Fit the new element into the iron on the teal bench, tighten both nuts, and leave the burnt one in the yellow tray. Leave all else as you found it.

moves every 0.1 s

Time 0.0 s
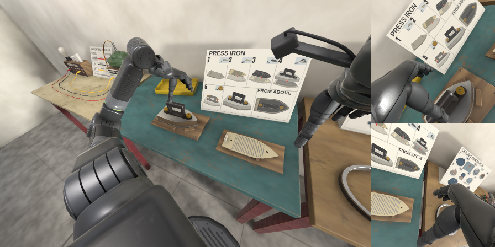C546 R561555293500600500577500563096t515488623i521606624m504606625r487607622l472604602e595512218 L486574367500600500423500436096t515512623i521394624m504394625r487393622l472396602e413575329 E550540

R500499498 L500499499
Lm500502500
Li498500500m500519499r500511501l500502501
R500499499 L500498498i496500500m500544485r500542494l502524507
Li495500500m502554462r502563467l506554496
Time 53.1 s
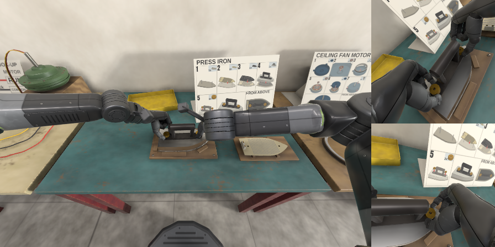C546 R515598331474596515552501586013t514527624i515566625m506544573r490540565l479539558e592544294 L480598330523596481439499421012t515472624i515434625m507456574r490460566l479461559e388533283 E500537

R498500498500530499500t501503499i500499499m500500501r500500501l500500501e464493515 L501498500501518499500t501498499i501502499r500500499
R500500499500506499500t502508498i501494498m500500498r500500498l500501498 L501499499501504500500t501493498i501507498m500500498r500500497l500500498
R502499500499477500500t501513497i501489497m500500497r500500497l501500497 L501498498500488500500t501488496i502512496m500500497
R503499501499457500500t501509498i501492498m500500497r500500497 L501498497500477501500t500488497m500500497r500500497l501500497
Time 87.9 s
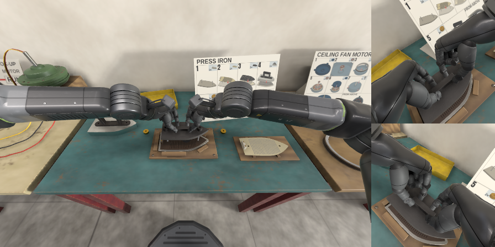C547 R504588330468594488467501595003t516534624i516560626m506545563r490542556l478542551e603546287 L491588330533594490471500404003t517466624i516440625m506455563r490457556l478458550e393530286 E500537

R490498497e491496506 L489498498e492499492
R477498496e481496512 L476498496e482501484
R463497494501500500500e468497519 L462497495e471504473
R454497493501500499500e462498521 L453498493501501499500t500472487e466507467
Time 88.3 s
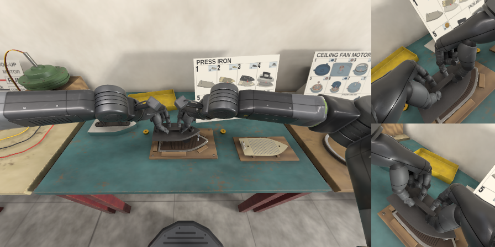C547 R493588329468594489468500595003t516534624i516560626m506545563r490542556l478542551e596545291 L480589329533594490471500404003t517466624i516440625m506455563r490457556l478458550e386531281 E500537

R450498492e455497522 L449498493e465510461
R449497492e452497519 L449497493e467511458
R450498492501500500500t500528487r499501499e451498516 L449498493500501499500e471513458
R450497492501501500500 L449497493e474514457
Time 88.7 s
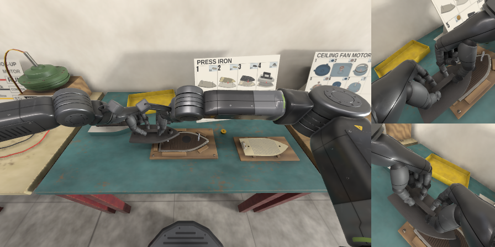C547 R472589327469594489468500595003t517534624i515560626m506545563r490543556l478542551e578544300 L459589327534594491470501405003t516466624i516440625m506455563r490457556l478458550e373536264 E500537

R450498492 L449497493501501500500e478514458
R450497493501500500500 L450497493501501500500
R451497493501500500500 L450497493
R451497492501500499500 L450497493
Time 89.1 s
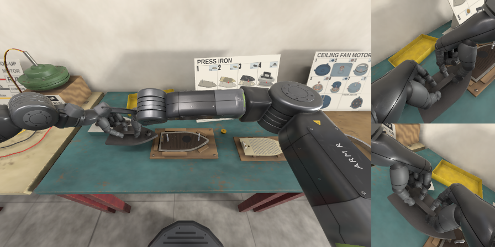C547 R452588325469595490468500595003t517534624i516560626m506545563r490543556l478542551e557543303 L438589325534593491469502405003t516466624i516440625m506455563r490457556l478458550e365542247 E500537

R451497492 L450497493501501500500
R451498493501500500500 L450498493
R452502493501501500500 L451502494501501499500
R455508493 L454508494
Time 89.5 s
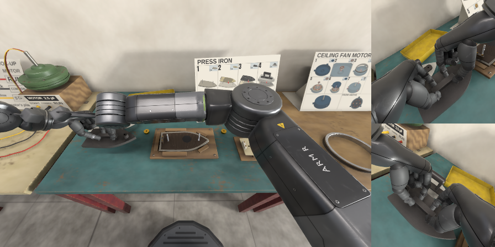C547 R431590323470595491469500595003t517534624i515560626m506545563r490543556l478542551e536543301 L418590323536593492469504405003t516466624i516440625m506455563r490457556l478458550e362548234 E500537

R468523494501500500500 L467523495
R482536496e479529493 L482535497
R495538499e491537496 L494538499
R500533499t498528487i506468484 L499531500
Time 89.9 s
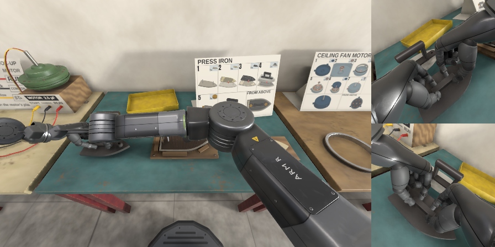C547 R424604322471595491470499595003t517534624i515560626m506545563r490543556l478542551e526553298 L411605322536593492468504405003t516466624i516440625m506455563r490457556l478458550e362550230 E500537

R502522499 L501521499
R502515498t499522491i505475489e499516497 L501514498t500479492i504523490
R502506498t499508498i501491498e499512498 Lt500492498i502508498
Rt501500500i500501500 L501501499t499500500i499500500
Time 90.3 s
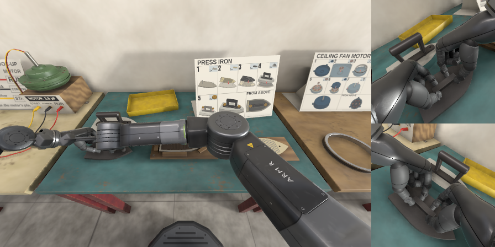C546 R424610322470595492470499595005t516533624i515561626m506545563r490543556l478542551e526560298 L411610323536593492469504405005t518467624i518439626m506455563r490457556l478458550e362550231 E500537

Rt501499500i500501500 Lt498501500i496499500
Rt500499499i500501499 Lt499502499i498499499
Rt500498499i500501499 Lt499502499i499498499
Rt500495500i500505500m500500502r500499501l500499501 Lt498506500i499494499m500500502r500501501l500501501
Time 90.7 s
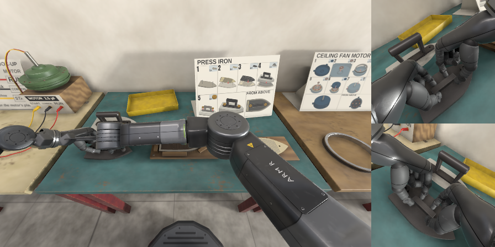C547 R424610322470595492469499595008t517531624i515564625m506545563r490543556l478542551e526560298 L411610323535593492468504405008t517468623i515437625m506455563r490457556l478458550e362550232 E500537

Rt499491501i500509500r500499502l500500503 Lt498510501i500492500m500499504r500501502l501503503
Rt499493501i500506500m500499507r500500505l500499504 Lt497511501m500500505r500502506l500501504
Rt499496500m500499504r500499504 Lt497511501m500502507r500501504l501501503
Rt499499500m500499507r500499506l501497504 Lt497509501m500501506r500501507l501500505
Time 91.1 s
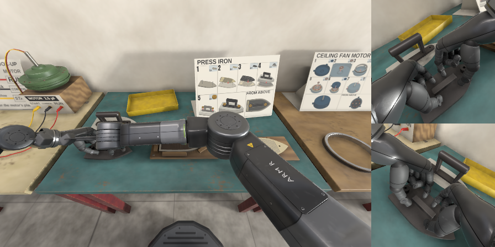C547 R424610322470595492469499595019t516524624i515571626m506544569r490541561l478541555e526560298 L411610323535593492468504405018t516476624i515430625m506456570r490459561l478460555e362550232 E500537

Rm500500505r500499505l501498503 Lt497508501m500500502r500501505
Rm500499503r500499504l501499503 L501500498m500500502r500501503l500500504
Rm500500502r500500502 Lt497506501m500500502r500500502
Lt497505501r500500501
Rr500500501 Lm500500502
Rt499500500l500500501 Lt497504501
Lt497503500
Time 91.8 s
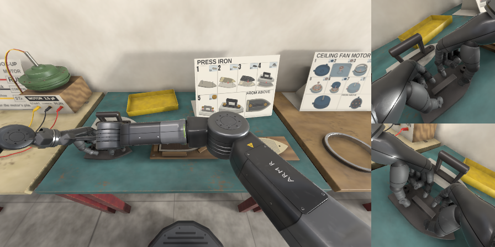C546 R424610322470595491469499595019t515523624i515571626m506543574r490540566l478539560e526560298 L411610323535593492468504405021t515478624i516429625m506457574r490460566l478461559e362550232 E500537

hold
Lt497503500
Lt497502500
hold
Rt499499500
Lt497501500
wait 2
R501489499 L501490498t496501501
R502477499 L502478499t496505500i499496500
R507464500 L507463500t500507500i500492500
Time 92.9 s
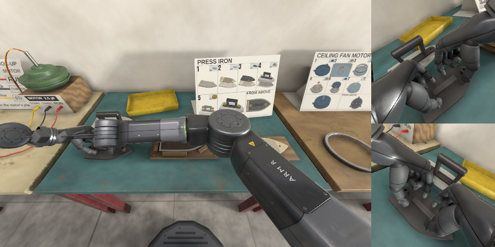C547 R424606322470595491469499595019t514523624i515571626m506543574r490540566l478539560e526558298 L411606322535593492468504405023t512480625i515429625m506456574r490460566l478461559e362550231 E500537

R515459501501501500500t501497500i500502500 L516457501500499499500t503505499i500493500
R529463503501503498500t501492500i500508500 L531462503499496496500t503502500
R541474504500505496500t501487500i500513500 L544474505498492493500
R549485506500507495500t500484500i500516500 L551485507498491492500
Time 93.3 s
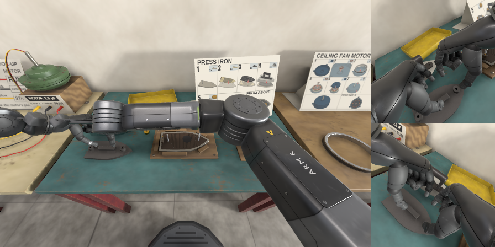C546 R434592323473596494473499596031t515515624i515579626m506543574r490540566l478539560e535549302 L422592324540591493474504403031t515485624i515422625m506456574r490460566l478461559e362548234 E500537

R552493506500507496500t500483500i500517500 L553492507498491492500e503490525
R553495506500506496500t500482500i500517500e538496506 L554494507498491492500e505487528
R553496505500506495500t500483499i500515498e538498504 L554494506498491492500e507487531
R553497505500506495500 L554495506498491492500e510489535
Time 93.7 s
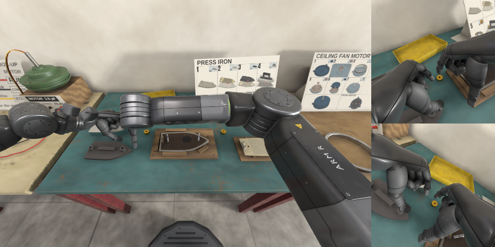C546 R456590325478597496482500598066t515492624i515602625m506543574r490540566l478539560e551547304 L444590327551586496487503401031t515485625i515422625m506456574r490460566l478461559e364544246 E500537

R552496506500506495500i500504499 L553496506498491492500e513489538
R552496506500506495500 L549502505498491492500
R553496506500506495500 L544508505498492492500
R552496505500507495500 L532517503499495495500
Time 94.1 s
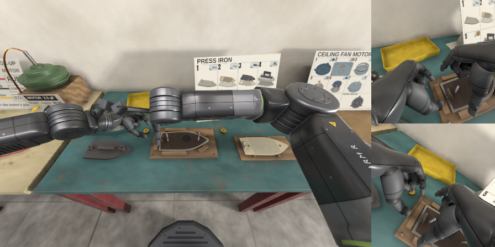C547 R477588327483599498491500600072t515488623i515605624m506543574r490540566l478539560e567544302 L464589329560580499499500400031t515485625i515422625m506456574r490460566l478461559e370540260 E500537

R550499505500506495500 L521525501
R539508504500505496500 L511525499
R527517503500504497500 L506521499
R512522501 L503512499
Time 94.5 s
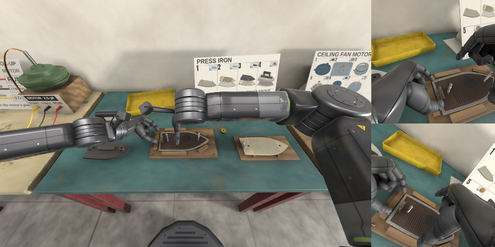C547 R493591329489599499499500600072t515488623i515605624m506543574r490540566l478539560e579544300 L470599329561579500500500400031t515485625i515422625m506456574r490460566l478461559e373545266 E500537

R503520500
R499512499
hold
hold
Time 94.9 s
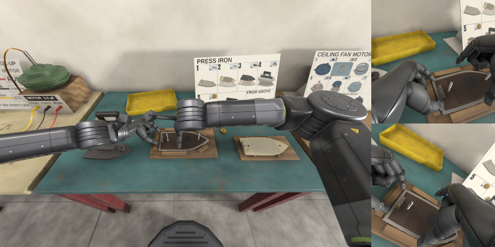C547 R494597329489599499499501600072t515488623i515605624m506543574r490540566l478539560e579547300 L470601329561579500500500400031t515485625i515422625m506456574r490460566l478461559e373546267 E500537

hold
L506506499
L511512499
L513514499500499499500
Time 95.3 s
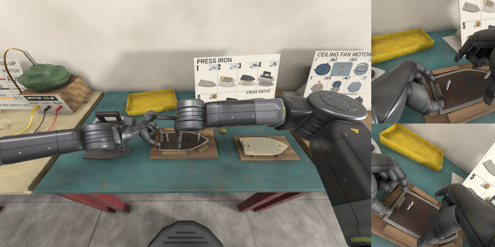C547 R494597329489599499499501600072t515488623i515605624m506543574r490540566l478539560e579547300 L473604329561579500500500400031t515485625i515422625m506456574r490460566l478461559e374548269 E500537

L511512500
L507507499e506504507
hold
hold
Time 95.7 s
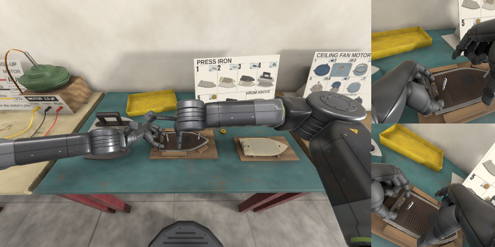C547 R494597330489599499499501600072t515488623i515605624m506543574r490540566l478539560e579548300 L475607329562578501501500400030t515484625i515422625m506456574r490460566l478461559e376550272 E500537

Lt500496500i500503500
Lt500491500i500508500
Lt500495500i500506500
Lt499494499i500505500m500500499r500500499l501500499
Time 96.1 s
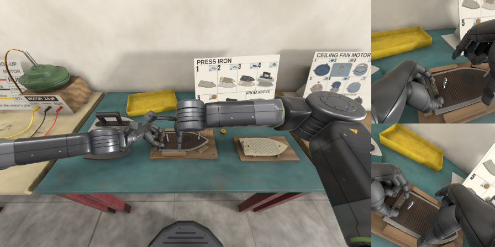C547 R494597330489599499499501600072t515488623i515605624m506543574r490540566l478539560e579548300 L475607329562578501501500400022t516479625i515427625m506456574r490460566l478461559e376550272 E500537

Lt500490497i501509498m500500497r500500497l501500497
Lt500492498i501507498
L501498499i500505499m500500497r500500497l500500497
L501493499m500500497r500500497
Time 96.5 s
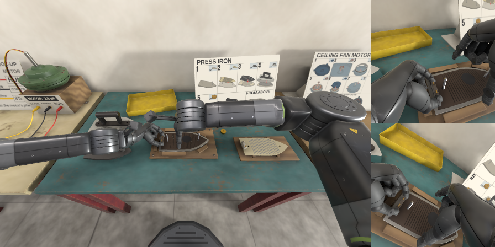C547 R494597330489599499499501600072t515488623i515605624m506543574r490540566l478539560e579548300 L475607329562578501501500400017t516475623i515429625m506456571r490460562l479461556e376550271 E500537

L501488499m500500497l500500498
L501485499m500500497r500500497l501499498
L501486499
Li501506499m500500497r500499498l500499498
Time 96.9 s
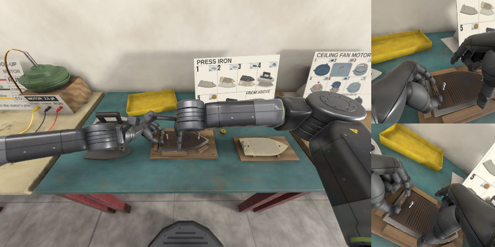C547 R494597330489599499499501600072t515488623i515605624m506543574r490540566l478539560e579548300 L475602329562578501501500400017t516475624i515429625m506456567r490460559l479460554e376548271 E500537

hold
L500499499
Lt499495499m500499499r500499499
hold
R500504499 Lt499496500i500504500
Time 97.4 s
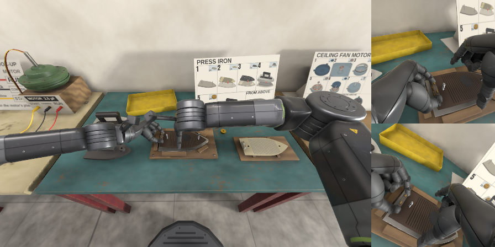C547 R494597330489599499499501600072t515488623i515605624m506543574r490540566l478539560e579548300 L475602329562578501501500400018t516475624i515430625m506455565r490458558l479459552e376548271 E500537

R500513498
R500520498 Lt499497500i500503500m500500501r499500501l500500501
R500522499500499500500 Lt500497499m500501502
R500517499 Lt500495499i501505499
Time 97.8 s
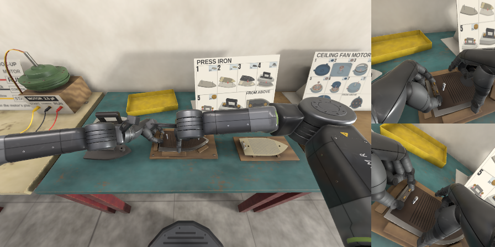C547 R493606329489599499498501600072t515488623i515605624m506543574r490540566l478539560e578552300 L475602329562578501501500400018t515475624i515429626m506456566r490459559l478459553e376548271 E500537

Lm500500502r500500501l501500501
hold
Lm500500501r500500501
Rt500510502i500495502
Rt500516502i500489502
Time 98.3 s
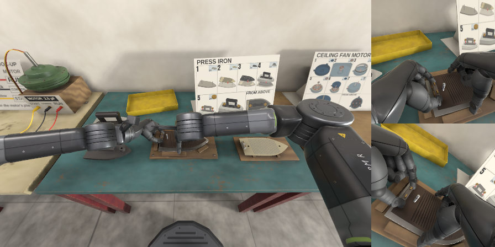C547 R493607329489599499498501600069t515490624i515604624m506543574r490540566l478539560e578553300 L475602329562578501501500400017t516475624i516430625m506456568r490459560l479459554e376548271 E500537

Rt500514501i500489501
R501499499t500499500i500498501
Rt500503501i500495502m500500498r500500498l501500498
Rt500506502i500491503m500500497r500500497
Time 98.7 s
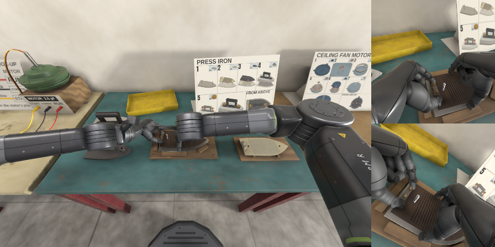C547 R493607329489599499498501600060t515497625i515601625m506543574r490540566l478539559e578553300 L475602329562578501501500400017t516475624i516430625m506456568r490459560l479459554e376548271 E500537

R501495499m500500497r500500497l501501497 L500495499500500499500
R500488498500500497500t500507501i500493501m500500497r500500497 L500489499500500497500
R500481498501500495500m500500497r500500497l501500497 L499483499501500496500
R499478498501500495500m500500497r500500497l500500498 L498482499501500495500
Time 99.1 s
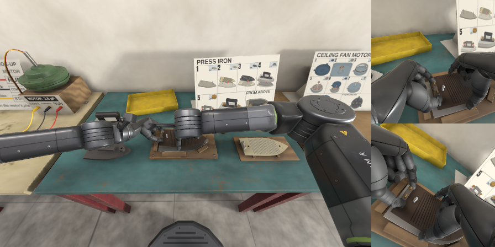C547 R493603329493600499498500600058t516498625i515599625m507543569r490540562l479540556e577550300 L475598329565576501501500400017t516475624i516430625m506456568r490459560l479459554e374547269 E500537

R500478499501500495500i500492502m500500497r500500497l500500498 L499482499501500495500
R500480499500500495500m500500497r500501497l500500498 L500484499501500495500
R500484500500500496500 L500487499501500496500
Rt499506501m500500497r500501498l500501498 L500493500
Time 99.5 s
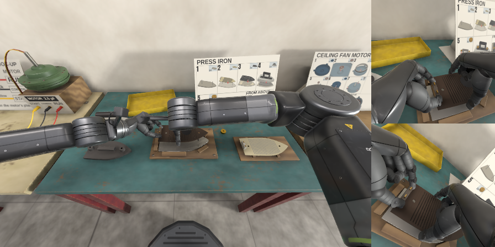C547 R493595329499600500498500600059t516498625i515599626m507543566r490541558l479540553e574544301 L474592329570572502502501400017t516475624i516430625m506456568r490459560l479459554e373546266 E500537

R501497499
hold
Rm500501499r500501499l500501499 L501499499
hold
hold
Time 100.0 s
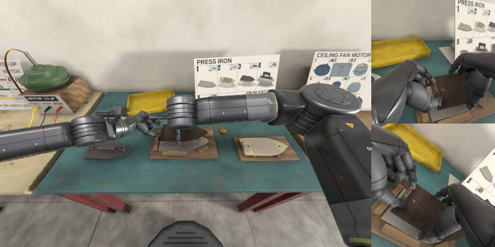C547 R493595329500600500498500600059t516498625i515599626m507544563r490542557l478541551e574544301 L474592329570571502501501400017t516475624i516430625m506456568r490459560l479459554e373546266 E500537

Rr499501499 B501500504
B502500515
B505499530
B507498545
